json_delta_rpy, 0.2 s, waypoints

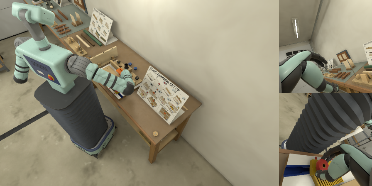R 253 -263 65, 0 0 -100, -48 88 0, 28, tips 13 18 104, 20 58 105, 5 60 105. L 252 618 252, 78 14 -61, -46 -54 -71, 60, tips 12 -3 104, 18 -76 105, 4 -76 105. Base. Camera -430 -867 1182, 53 29 -80, 47 -88 0

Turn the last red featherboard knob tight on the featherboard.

{"right": {"position": {"x": 0.4, "y": 0.3, "z": -0.1}, "rotation": {"roll": 0.0, "pitch": 0.0, "yaw": -10.8}, "grip": 0.17, "thumb": {"thumb_x": 2.9, "thumb_y": 28.5, "thumb_z": -10.0}, "index": {"index_x": -1.6, "index_y": -13.5, "index_z": -4.0}, "middle": {"middle_x": -0.2, "middle_y": -14.0, "middle_z": -5.0}}, "left": {"position": {"x": 0.1, "y": 0.1, "z": -0.1}, "thumb": {"thumb_x": 0.2, "thumb_y": 0.5, "thumb_z": -0.2}, "index": {"index_x": 0.0, "index_y": -0.3, "index_z": 0.2}, "middle": {"middle_x": -0.1, "middle_y": -0.7, "middle_z": 0.0}}, "base": {"forward": 0.0, "left": -0.1, "turn_left": 0.0}}
